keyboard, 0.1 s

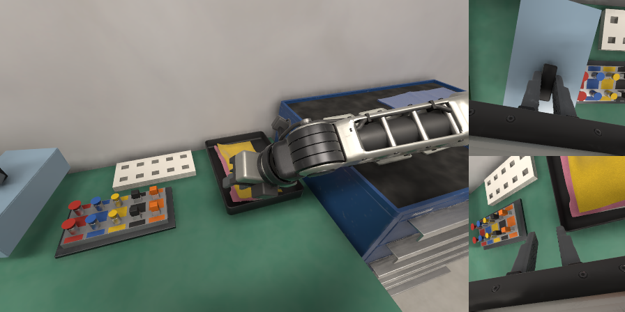R 3 336 311, -50 76 42, 87 42 26, 29. L -471 296 286, -4 94 34, 99 0 11, 18. Base. Head -20 40. Camera 466, 0 64 77, 100 0 0

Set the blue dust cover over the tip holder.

L> d7 w1 e3 x18
